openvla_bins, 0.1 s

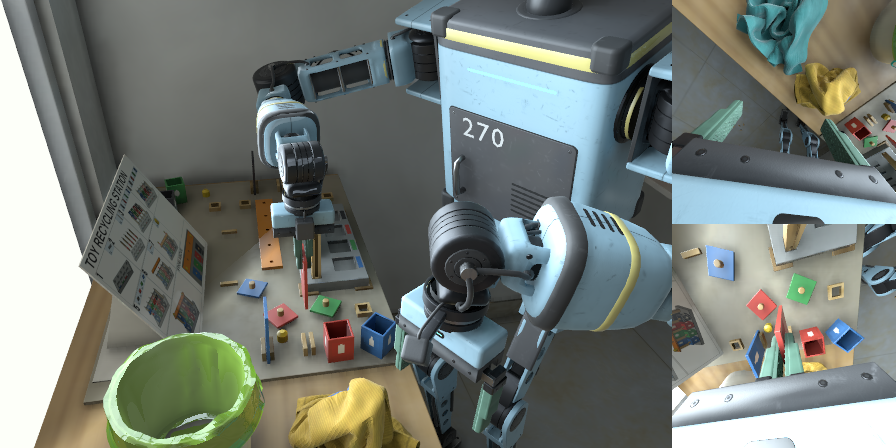R -62 72 1001, -1 85 52, 99 -8 15, 5. L 126 198 628, -1 84 54, -65 -41 64, 110. Base. Camera 771, 1 -84 -54

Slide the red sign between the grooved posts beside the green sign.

126 112 137 128 128 128 0 128 128 128 128 128 128 255 128 128 128
